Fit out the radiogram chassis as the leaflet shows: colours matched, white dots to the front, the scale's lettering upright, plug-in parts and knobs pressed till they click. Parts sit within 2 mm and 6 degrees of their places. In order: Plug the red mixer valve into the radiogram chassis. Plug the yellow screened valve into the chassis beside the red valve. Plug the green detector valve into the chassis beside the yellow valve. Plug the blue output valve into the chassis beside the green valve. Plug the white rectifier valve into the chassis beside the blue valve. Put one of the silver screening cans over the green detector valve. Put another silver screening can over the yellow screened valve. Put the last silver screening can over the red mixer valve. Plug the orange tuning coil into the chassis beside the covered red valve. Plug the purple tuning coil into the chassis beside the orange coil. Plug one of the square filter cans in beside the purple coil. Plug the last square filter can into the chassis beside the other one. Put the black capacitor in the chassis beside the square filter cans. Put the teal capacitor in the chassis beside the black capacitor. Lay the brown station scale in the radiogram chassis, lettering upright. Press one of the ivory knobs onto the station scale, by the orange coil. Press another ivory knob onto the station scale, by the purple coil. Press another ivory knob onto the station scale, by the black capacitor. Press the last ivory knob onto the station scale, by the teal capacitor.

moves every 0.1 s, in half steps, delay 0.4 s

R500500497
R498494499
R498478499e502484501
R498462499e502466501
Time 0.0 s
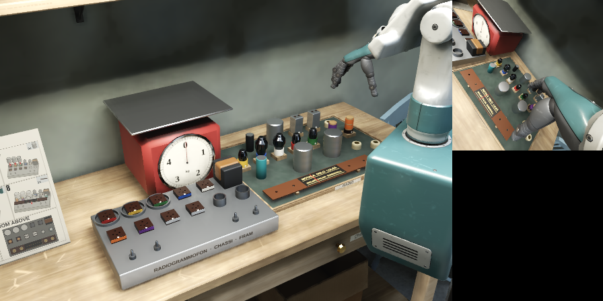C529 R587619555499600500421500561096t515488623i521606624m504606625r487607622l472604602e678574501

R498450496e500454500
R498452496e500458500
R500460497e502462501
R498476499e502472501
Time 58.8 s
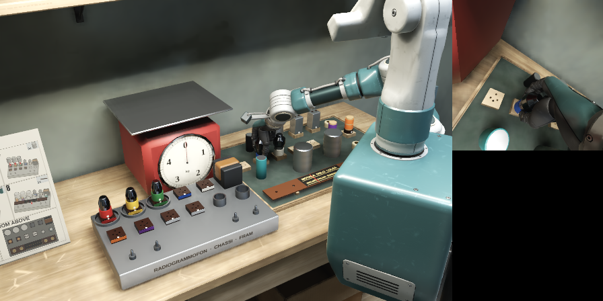C529 R524677573500600500468500595024t515527624i524566626m506564625r490540563l479539557e606600521

R499410496r500501497l500500498
R503400482
R507404462501502498500l500501498
R512426431
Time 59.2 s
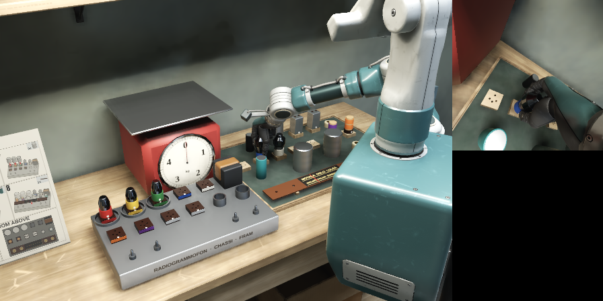C529 R524674573500600500468500595023t515527625i524566626m506564625r490540560l479541554e607599521

R517454407500500500500r499501499
R517476390
R512488387
R489492388r500502499
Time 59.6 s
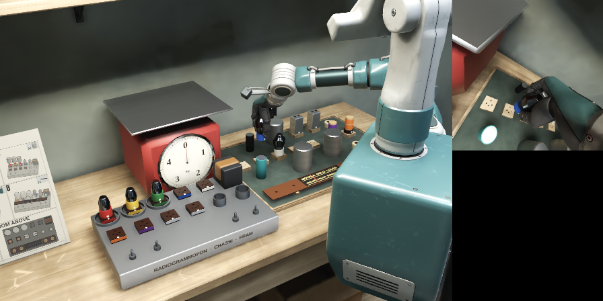C529 R525656570500600500468500595023t515527625i524566626m506564625r490541557l479541552e612598519

R464494396
R435494408
R418494424e408458530
R405494439e392448527
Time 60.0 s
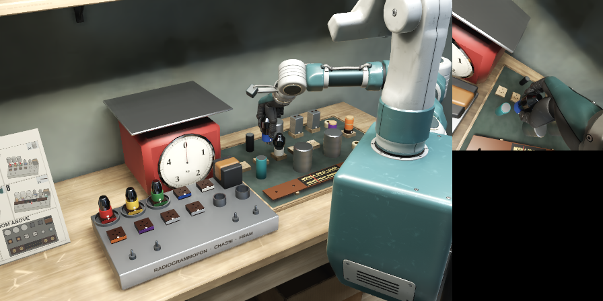C529 R528649550500600501468499595023t515527625i524566626m506564625r490542556l478542551e619600516

R399492452
R397494460
R394494463
R394492465
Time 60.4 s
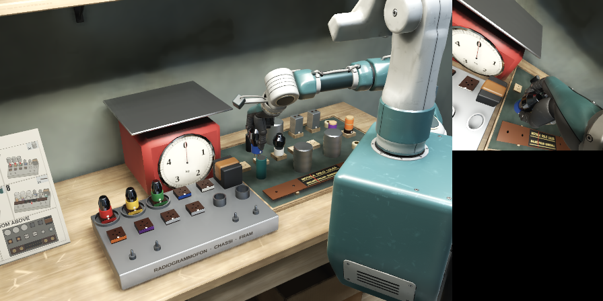C529 R517648532500600500468500595023t515527625i524566626m506564625r490543556l478542551e607595521

R394494465
R395502467e391486481
R401516469e397496476
R424548476e418516480
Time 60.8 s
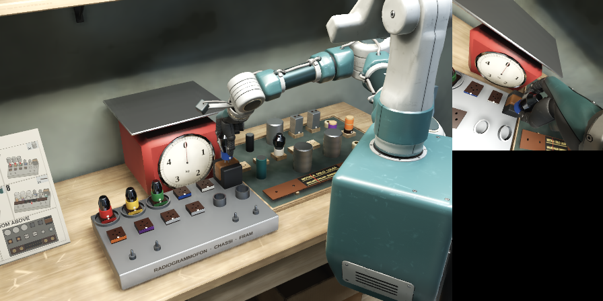C529 R495647524501600500468500595023t515527625i524566626m506564625r490543556l478542551e583587524

R453576482e443536488
R482578491e470538495
R497558495e482526497
R501530498e496516501
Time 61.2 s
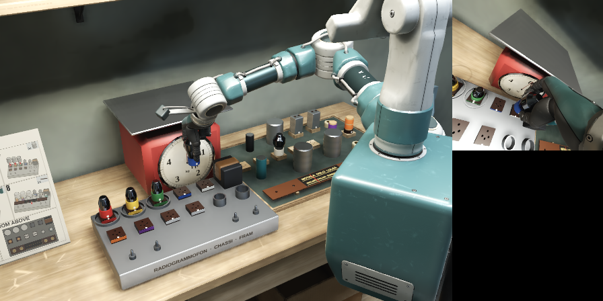C529 R474647518501600500468500595023t515527625i524566626m506564625r490543556l478542551e560584520

R501510498e496506499
Re500502500
hold
hold
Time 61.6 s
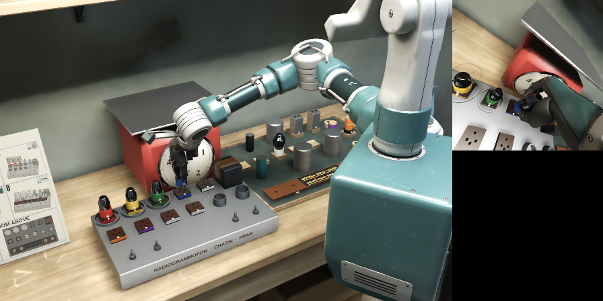C529 R467662516501600500468500595023t515527625i524566626m506564625r490543556l478542551e551590518

hold
hold
hold
hold
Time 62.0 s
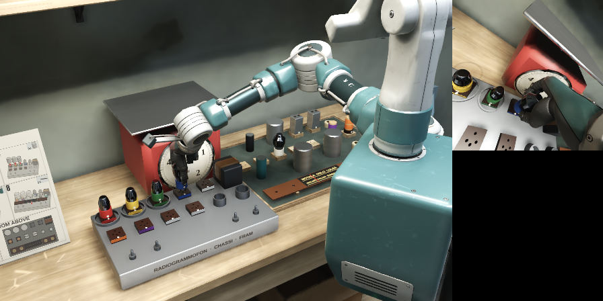C529 R467663516500600500468500595023t515527625i524566626m506564625r490543556l478542551e551591518

R500504500
R499510504
R499514504
R500514500
R501514496
R501518496
R501516496
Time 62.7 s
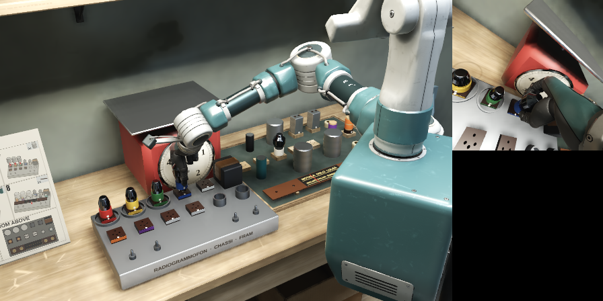C529 R467664517500600500468500595023t515527625i524566626m506564625r490543556l478542551e551592518

hold
hold
R503514497t502521493i498488496m499492497
R503520497t502525491i498486495m499490496
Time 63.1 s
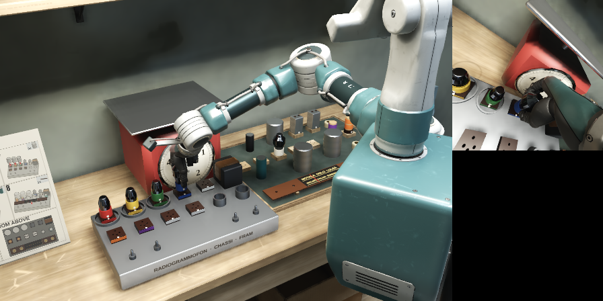C529 R467666517500600501468499595023t515527625i524566626m506564625r490543556l478542551e550593518

R503526497t502526491i498485495
R502530494m500489496
R504534495i498486496
R504538495
hold
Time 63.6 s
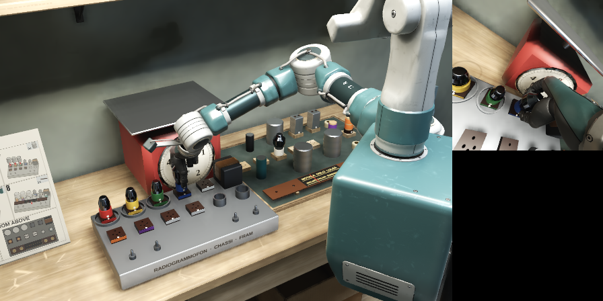C529 R467667517499600501468499595023t515528624i524566625m506564625r490543556l478542551e550593518

hold
R502516499
R502508499
R502506499
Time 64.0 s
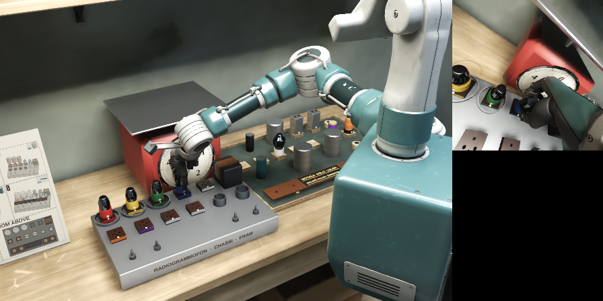C529 R466668517499600501468499595023t515527624i524566625m505564624r490543556l478542551e550595518

hold
hold
R501500496
R501494496
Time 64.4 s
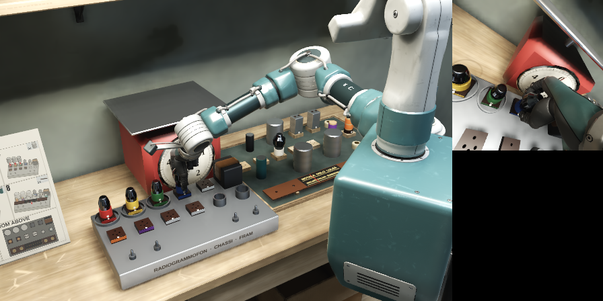C529 R467668517500600500468499595023t515527624i524566625m505564624r490543556l478542551e550595518

R501494498
hold
hold
R501502496
R501510498e498502499
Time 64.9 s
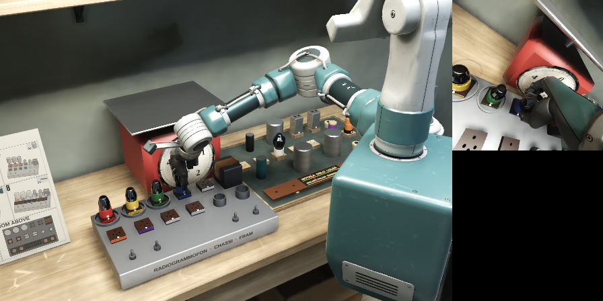C529 R467668517500600500468500595023t515527624i524566625m505564625r490543556l478542551e550594518

R501516498e496504499
R501522498e494508498
R501528498e494512498
R502534499
hold
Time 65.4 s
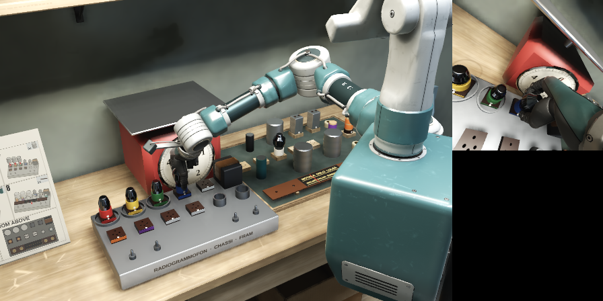C529 R467668517500600500468500595022t515527624i524566625m505563625r490543556l478542551e550594518

R503530497499500498500
R503518497
R501506496
R501506498
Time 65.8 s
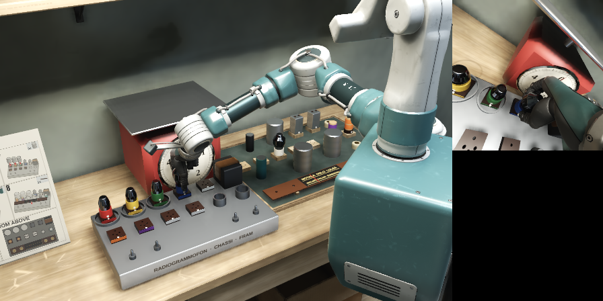C529 R466668517499600501468499595023t515526624i524566625m505563624r490543556l478542551e550594518

R501506496
hold
hold
R501500496
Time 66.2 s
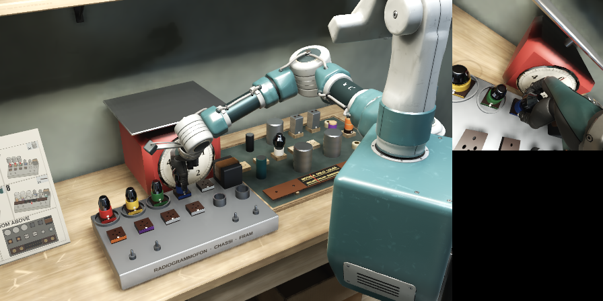C529 R466668517499600500468499595023t515526624i524566625m505563624r490543556l478542551e550594518

R501494496
R501494498
R501494498
hold
hold
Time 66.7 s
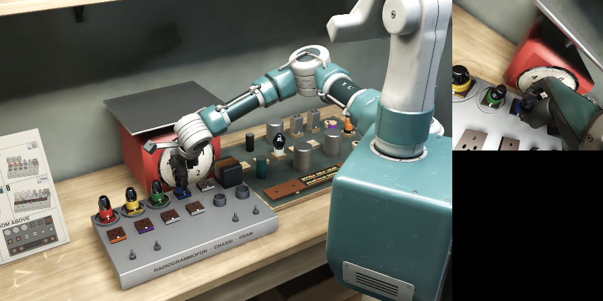C529 R467668517500600500468500595023t515527624i524566625m505563625r490543556l478542551e550594518

R501500498
R501504498t502520494i498490497m500492496
R501506496t501507498i499497499m500497499
Rt500499500i500501500m500501500
Rt500499500i500501500m500502500
Rt500499500i500502500m500502500
